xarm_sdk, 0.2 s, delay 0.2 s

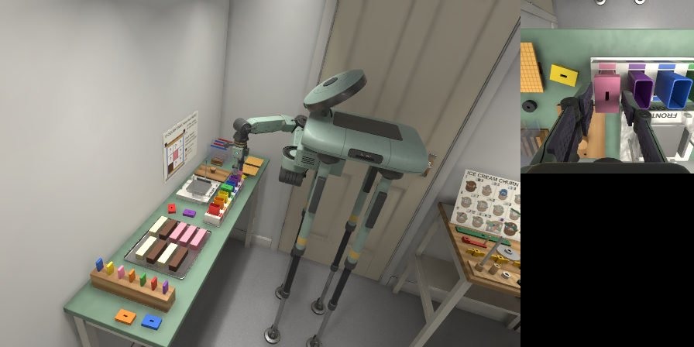R 514 -96 113, 0 0 -100, 2 100 0, 39. Base. Camera 173 1206 947, 14 -84 -53, -96 -25 14
arm.set_servo_cartesian([514.2, -96.2, 112.7, -179.8, 0.0, 178.9])
arm.set_gripper_position(275)
base.move(0.0, 0.0, 0.0)

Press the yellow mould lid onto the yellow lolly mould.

arm.set_servo_cartesian([514.8, -100.6, 147.8, -179.8, 0.0, 190.0])
arm.set_gripper_position(325)
base.move(0.0, 0.2, 0.0)
